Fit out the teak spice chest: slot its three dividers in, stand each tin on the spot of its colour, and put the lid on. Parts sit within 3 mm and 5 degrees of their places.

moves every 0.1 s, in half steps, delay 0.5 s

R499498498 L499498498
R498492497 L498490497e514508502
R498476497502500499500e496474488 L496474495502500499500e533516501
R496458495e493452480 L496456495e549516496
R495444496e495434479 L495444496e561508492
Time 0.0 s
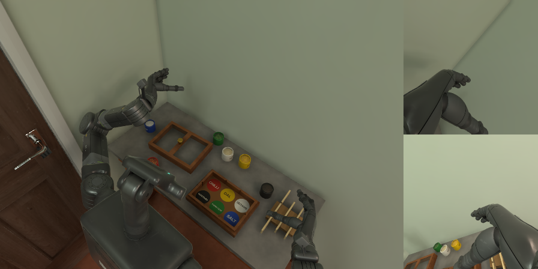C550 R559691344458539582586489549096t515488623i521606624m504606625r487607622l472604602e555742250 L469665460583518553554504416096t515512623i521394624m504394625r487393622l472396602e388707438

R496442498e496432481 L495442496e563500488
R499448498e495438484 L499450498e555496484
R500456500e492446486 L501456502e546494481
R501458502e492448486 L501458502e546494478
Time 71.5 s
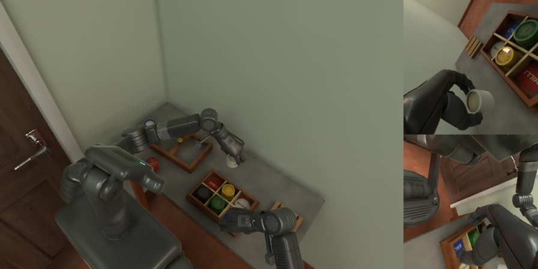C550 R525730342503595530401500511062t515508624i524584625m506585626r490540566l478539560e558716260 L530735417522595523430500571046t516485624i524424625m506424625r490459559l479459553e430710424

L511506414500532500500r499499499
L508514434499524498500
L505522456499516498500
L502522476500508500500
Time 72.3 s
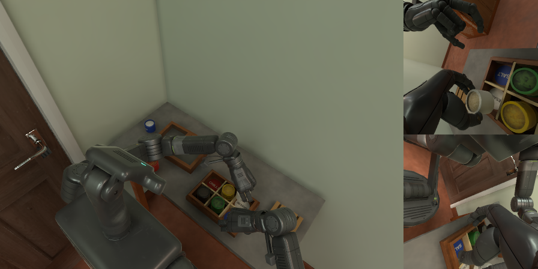C550 R525730341503595530401500511062t515508624i524584625m506585626r490540566l478539560e558716260 L537737378530595510471499596046t516485624i524424625m506424625r490458556l478458551e447712415

L500508500
L501522502498498501500
L500530500
L498528501
L498526501
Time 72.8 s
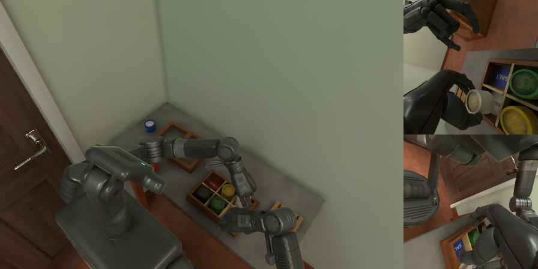C550 R525730342503595530401500511062t515508624i524584625m506585626r490540566l478539560e558716260 L537740376530595509473499596046t516485624i524424625m506424625r490457556l478458551e448714413

L497522500
L497516500
L497510500
hold
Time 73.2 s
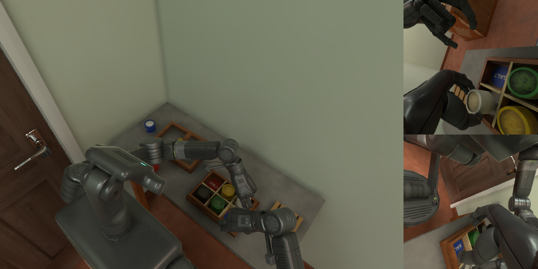C550 R525730342503595530401500511062t515508624i524584625m506585626r490540566l478539560e558716260 L538744377529595509473500596046t516485624i524424625m506424625r490457556l478458551e447715412

hold
L497498500
hold
hold
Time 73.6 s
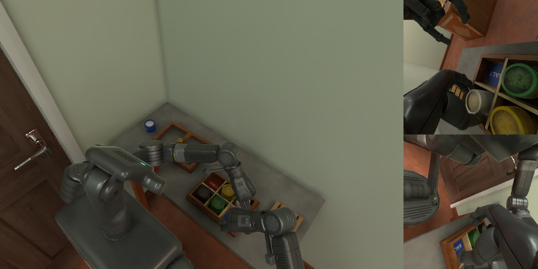C550 R525730342503595530401500511062t515508624i524584625m506585626r490540566l478539560e558716260 L538749377529595509473500596046t516485624i524424625m506424625r490457556l478458551e446718411

Lt500491499i499505499m500505499
R497496500 L497496500t501500500i500500501m500501500
Lt500501500i500499500m500499500
L498492501t500501500i500498500m500498500
L498476501t500501500i500498500m500497500
L497458500t500502500i500497500m500497500
L492444499t499505500i500494500m500493500r500500503l500501502
L482438499t499504500r500501504l501502505
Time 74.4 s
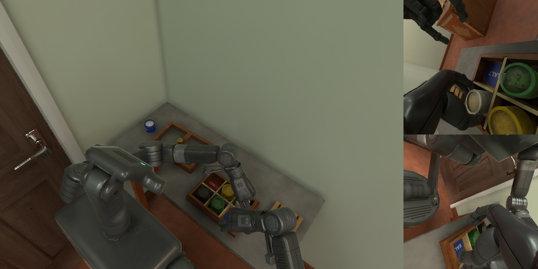C550 R525730342503595530401500511062t515508624i524584625m506585626r490540566l478539560e558716260 L538750377529595509473500596048t516487624i524423626m506424626r490457556l478458551e446718411

L461432501r500502507l500501504
L438428501
L418430501r500500503l500500502e453480537
L410440500r500500502e446482538
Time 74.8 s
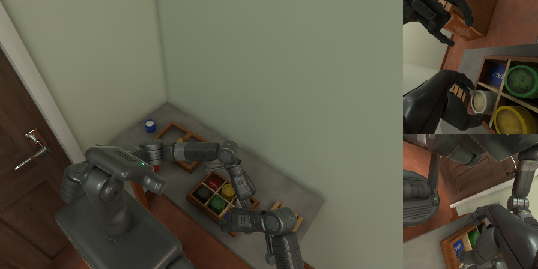C550 R525730342503595530401500511062t515508624i524584625m506585626r490540566l478539560e558716260 L538744377529595509473500596053t516488624i524420626m506420626r490457556l478458551e447716412

L404444499r500500502
L403450500r500500502l500500502
L403450500498500501500r500500502
L400450499
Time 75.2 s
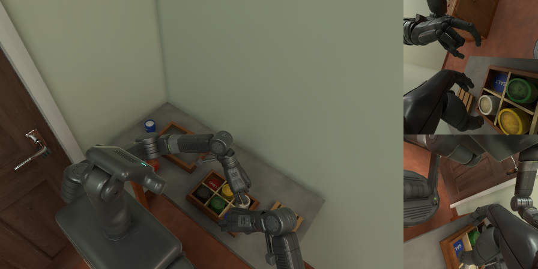C550 R525730342503595530401500511062t515508624i524584625m506585626r490540566l478539560e558716260 L529730377530595509473500596061t515492624i524416626m506415626r490460563l478460556e444712416

L400450499l501500501
L403452500
L406452500
L410454500l500501501
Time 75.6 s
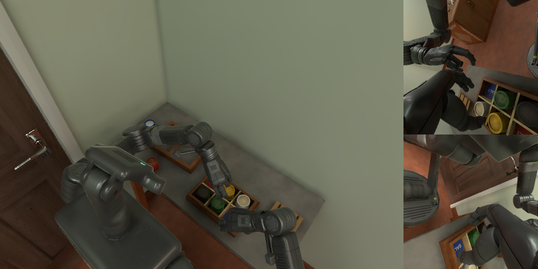C550 R525730342503595530401500511062t515508624i524584625m506585626r490540566l478539560e558716260 L510719377530595509472500596061t515492624i524416626m506415626r490459565l478460558e432709424

L420460500t500499500
L432464498
L446472501l501500500
L458478501
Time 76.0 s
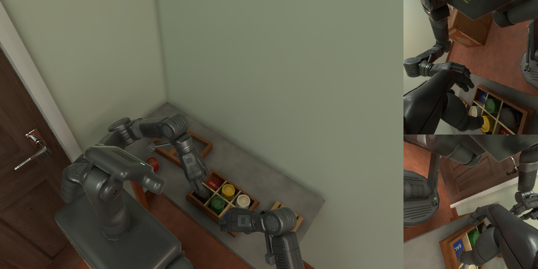C550 R525730342503595530401500511062t515508624i524584625m506585626r490540566l478539560e558716260 L490710377530595509472500596061t515492624i524416626m506415626r490459566l479460559e419706429

L476488501
hold
hold
hold
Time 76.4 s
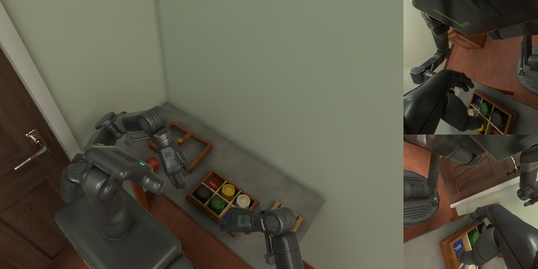C550 R525730342503595530401500511062t515508624i524584625m506585626r490540566l478539560e558716260 L474702377530595509472500596061t515491624i524416626m506415626r490459566l478461560e407701431

hold
hold
L500498500
hold
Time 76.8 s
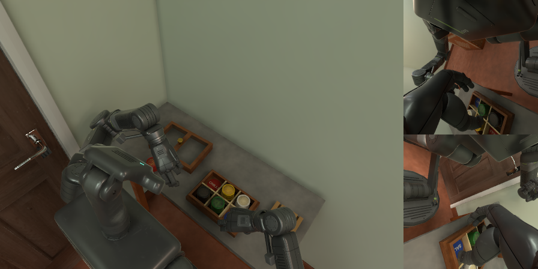C550 R525730342503595530401500511062t515508624i524584625m506585626r490540566l478539560e558716260 L470700377530595508473500596061t515491624i524416626m506415626r490459566l479461560e402699432

hold
L500500500
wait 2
R498498501
R496498508500500503500
R491500522502500506500
R486500538504500512500
R481500554505498516500e499516546
R471498569506498518500e499516563
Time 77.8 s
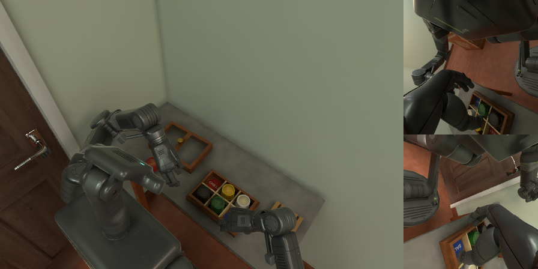C550 R525730342503595530401500511062t515508624i524584625m506585626r490540566l478539560e558716260 L471700377529595508472500596061t515491624i524416626m506415626r490459566l479461560e403699432

R459498583505496521500e496518578
R449498595504494522500e492518593
R437496606504492522500e487512607
R425496610503492520500e483506615
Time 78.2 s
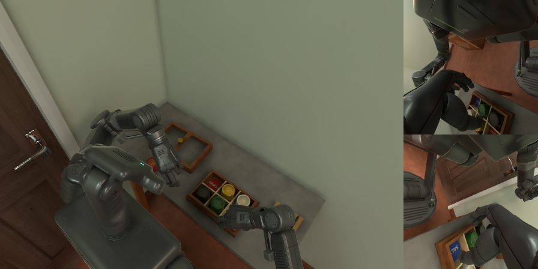C550 R523730346499595531401496511062t515508624i524584625m506585626r490540566l478539560e558718264 L471700377529595508472500596061t515491624i524416626m506415626r490459566l479461560e403699432

R410496614500490517500e476498622
R397496613498488514500e468486628
R387496609497488510500e459474630
R379500602497488502500e453464627
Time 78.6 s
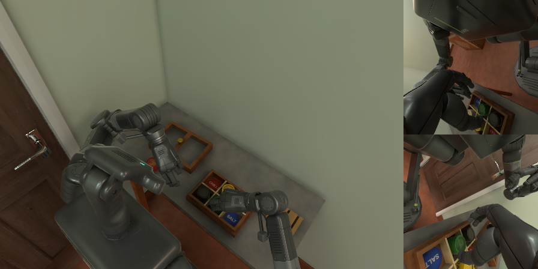C550 R515730362484593534402481507062t515508624i524584625m506585626r490540566l478539560e557721280 L471700377529595508472500596061t515491624i524416626m506415626r490459566l479461560e403699432

R373504594498488497500e443456625
R373508584498488491500e437448616
R380510574499490486500e433442604
R391514561501492482500e431440591
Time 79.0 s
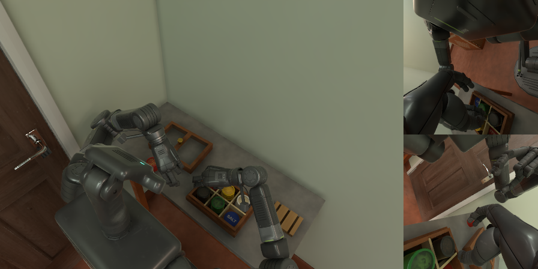C550 R497730386470590531405468500062t515508624i524584625m506585626r490540566l478539560e552721305 L471700377529595508473500596061t515491624i524416626m506415626r490459566l479461560e403699432

R402516553503494480500e430442577
R413518544506496478500e429444565
R429516538506496478500e432448553
R442514533507498480500e440454540
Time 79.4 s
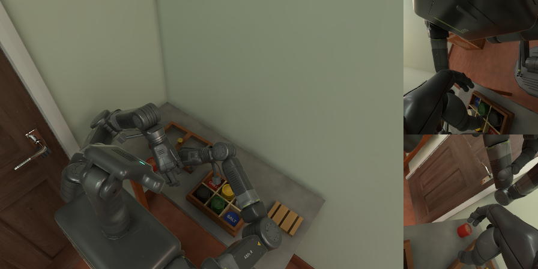C550 R472731406469591525405469493062t515508624i524584625m506585626r490540566l478539560e541712331 L470700377529595508472500596061t515491624i524416626m506415626r490459566l479461560e403699432

R455512526510498483500e448460534
R467508519509498486500e458470524
R478504514506498488500e466480515
R486500508e477488509
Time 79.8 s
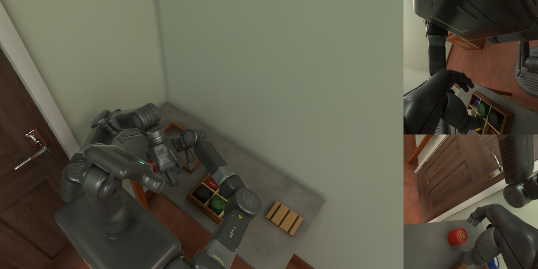C550 R452735418480595525402483488062t515508624i524584625m506585626r490540566l478539560e526700348 L470700377529595508473500596061t515491624i524416626m506415626r490459566l479461560e403699432

hold
hold
hold
R500498497
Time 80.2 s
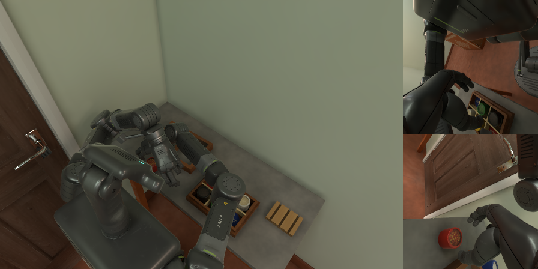C550 R443738424492595529401497485062t515508624i524584625m506585626r490540566l478539560e515692355 L470700377530595508473500596061t515491624i524416626m506415626r490459566l479461560e403699432

R500500497
R500516497502500499500
R502534496
R502548496
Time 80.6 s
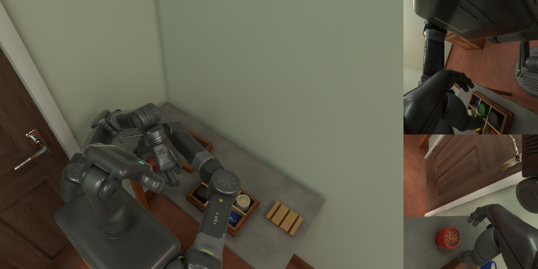C550 R441738426495595530401500485062t515508624i524584625m506585626r490540566l478539560e513690356 L470700377530595508473500596061t515491624i524416626m506415626r490459566l479461560e403699432

R502548496
R500542497
R500534497
R500520497
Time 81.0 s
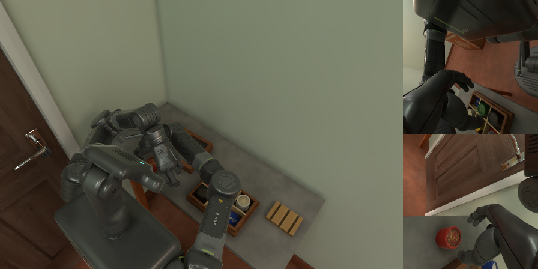C550 R441741426495595531401500485062t515508624i524584625m506585626r490540566l478539560e513691356 L470700377530595508473500596061t515491624i524416626m506415626r490459566l479461560e403699432

hold
hold
hold
hold
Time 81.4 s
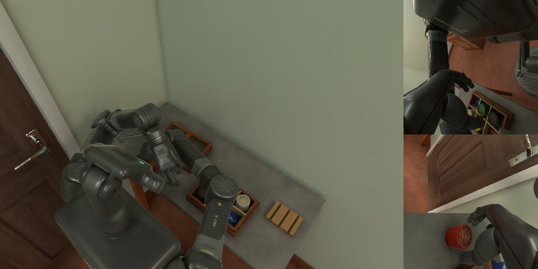C550 R441750425495595531401500485062t515508624i524584625m506585626r490540566l478539560e511697355 L470700377530595508473500596061t515491624i524416626m506415626r490459566l479461560e403699432

hold
R502496496
hold
R502496496
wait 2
Rt500502500i500498500m500498500
Rt500506500i500495500m500495500
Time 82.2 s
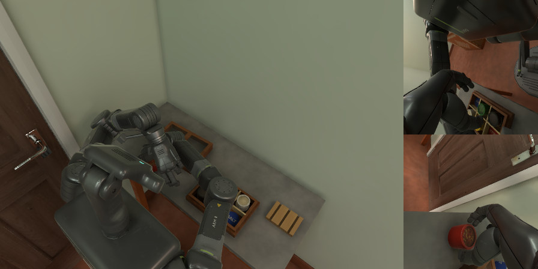C550 R441752425495595531401500485062t515508624i524584625m506585626r490540566l478539560e511698355 L470700377530595508473500596061t515491624i524416626m506415626r490459566l479461560e403699432

Rm500495500
Rt500505500i500495500m500495500
Rt500504500i500495500m500494500
Rt500504500i500495500
Rt500499500i500495500m500500499
Rt500505500i500498500m500498499
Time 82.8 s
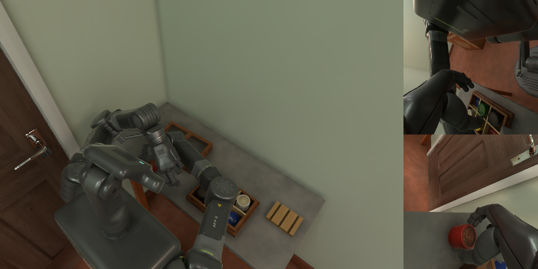C550 R441752425495595531401500485056t515511624i524581625m506582626r490540566l478539560e511698354 L470700377530595508473500596061t515491624i524416626m506415626r490459566l479461560e403699432

Rt501512498i499496499m500495498r500501498l501501498
Rt502520497i499494499m500491498r500500497
R500496497i499493499l501501497
R502478496i499491499m500490498r500500497
R508454494500502500500r500500497l500500498e517470502
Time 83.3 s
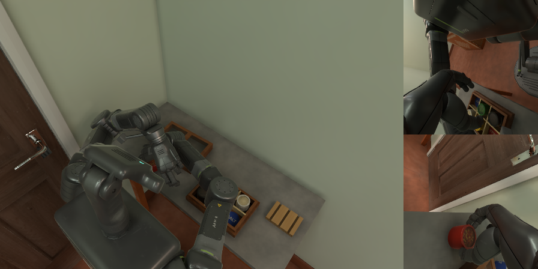C550 R441752425495595531401500485050t515513624i524576626m506578625r490540566l478539560e511698354 L470700377530595508473500596061t515491624i524416626m506415626r490459566l479461560e403699432

R528436487500504500500r500500497l500500498
R551432477500506500500
R576446468500508500500t500518497r500501497l500501498
R591468465500510500500
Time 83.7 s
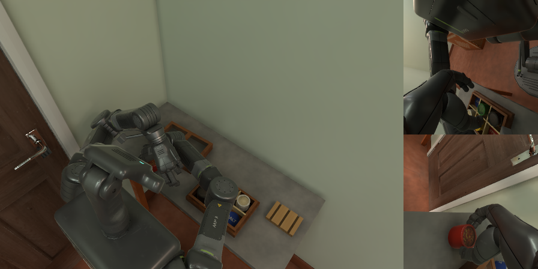C550 R442752425495595531401500485047t516516624i524577625m506577625r490540563l479540557e511698354 L470700377530595508473500596061t515491624i524416626m506415626r490459566l479461560e403699432

R599486462500512500500e586490451
R599492462500512500500r500501498l500501498e582490446
R599494462500510500500e577494443
R599496462500510500500e570500440
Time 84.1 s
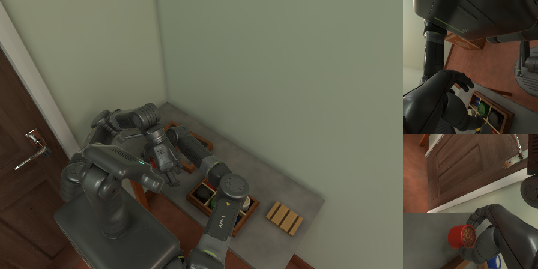C550 R449740422496595531401500488046t516515624i524576625m506577625r490540561l479540555e520692353 L470700377530595508473500596061t515491624i524416626m506415626r490459566l479461560e403699432

R600494461500512500500r500501498l500500499e567498436
R600494461500512500500e560498433
R599496462498510501500e553500433
R594498462498510501500
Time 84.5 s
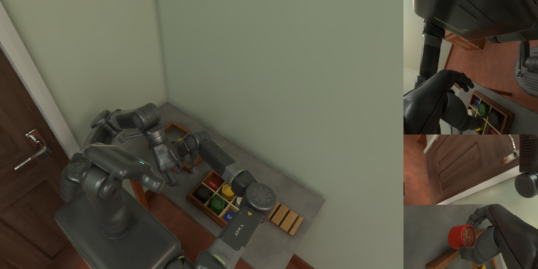C550 R469737415499595532400500496046t515515624i524576625m506577625r490541558l478541553e537689343 L471700377530595508472500596061t515491624i524416626m506415626r490459566l479461560e403699432

R582500466499510498500
R571504472499508498500
R555510479500506500500
R538516484500504500500
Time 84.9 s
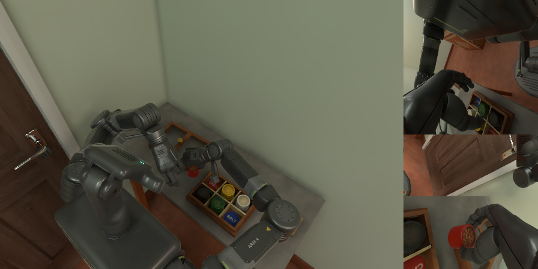C550 R489736407501595532400500504046t515515624i524576625m506577625r490542556l478542551e552689330 L471700377530595508472500596061t515491624i524416626m506415626r490459566l479461560e403699432

R520514490
hold
hold
hold
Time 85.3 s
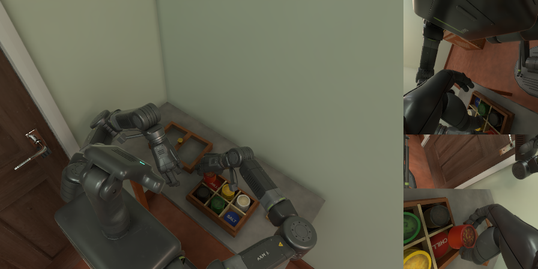C550 R506737401503595531401500510046t515515624i524576625m506577625r490542556l478542551e560690318 L471700377530595508473500596061t515491624i524416626m506415626r490459566l479461560e403699432

hold
R499510498
R498522501
R498530501498500501500e495510506
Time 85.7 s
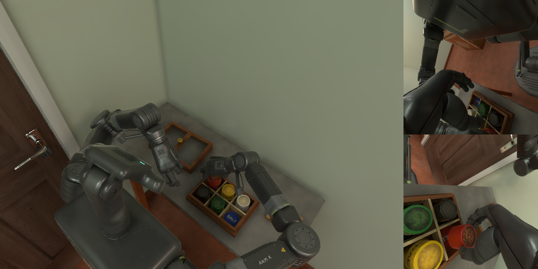C550 R510740400504595531401500512046t515515624i524576625m506577625r490542556l478542551e561692314 L471700377530595508472500596061t515491624i524416626m506415626r490459566l479461560e403699432

R498528501
R500526500
R500522497
R500516497
R500512497
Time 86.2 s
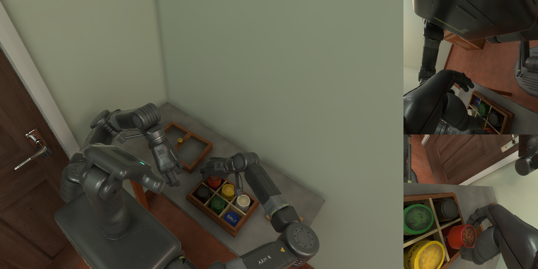C550 R510742400504595531401500512046t515515624i524576625m506577625r490542556l478542551e561693314 L471700377530595508473500596061t515491624i524416626m506415626r490459566l479461560e403699432

hold
hold
hold
hold
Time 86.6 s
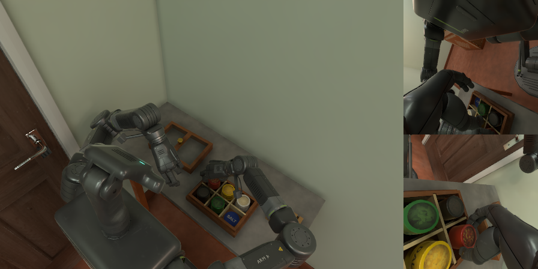C550 R510748400503595530401500512046t515515624i524576625m506577625r490542556l478542551e560695315 L471700377530595508473500596061t515491624i524416626m506415626r490459566l479461560e403699432

hold
R499500498
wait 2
Rt500513498i499493499m500493498r500501500 L500496497
R499498498t500504500i500498500m500497500
Rt500499500i500501500m500501500r500499500
R500492500t500499500i500502500r500499500
R500478500t500499500i500502500m500502500
R500458497t500498500i500503500m500502500
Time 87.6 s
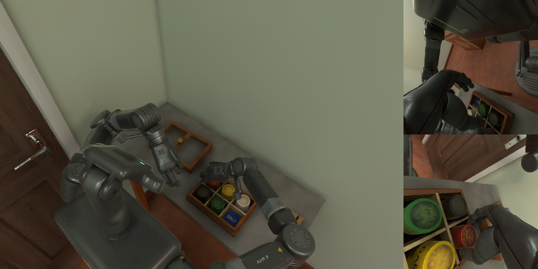C550 R510750400503595531401500512046t515515624i524576625m506577625r490542556l478542551e560696315 L471700377530595508473500596061t515491624i524416626m506415626r490459566l479461560e403699432

R504446492t500495500i500506500m500506500r500500501l500499501
R514444485i500506500m500506500r500498503l500500503
R535446469t500497500r500499506l500499504e522468469
R555452449r500499504l501497504
